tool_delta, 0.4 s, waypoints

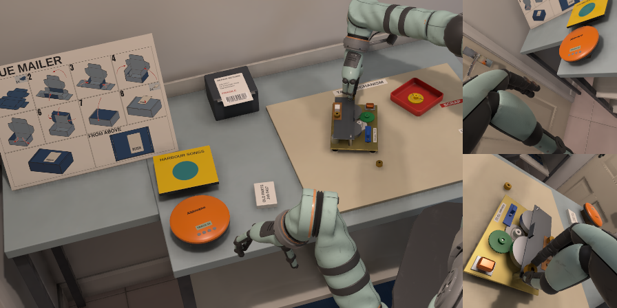R 210 1152 1311, 0 100 0, -46 0 -89, 4, tips 13 26 104, 13 49 105, 6 38 52. L -16 1028 740, 0 100 0, 92 0 -40, 81, tips 13 10 103, 18 -89 104, 3 -89 105. Base. Camera 1222, -6 71 70, 100 8 0

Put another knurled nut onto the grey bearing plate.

R500499501500500510496t501511497i501490497m500500500 L500500500500500500500 B500500500
